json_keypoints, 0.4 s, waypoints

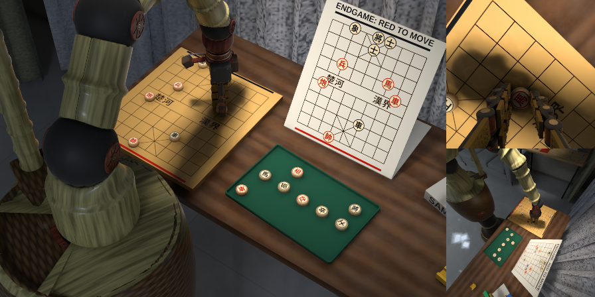R 518 382 42, 0 0 -100, -41 -91 0, 28. Base. Camera -164 -852 1449, 32 58 -75, 86 -51 -3
{"arm": {"points": [517.8, 381.4, 161.6, 528.0, 403.6, 41.7, 508.6, 360.0, 41.5]}, "base": [0.0, 0.0, 0.000]}

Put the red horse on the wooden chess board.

{"arm": {"points": [517.7, 381.6, 160.8, 530.1, 408.8, 40.8, 506.3, 353.9, 40.8]}}
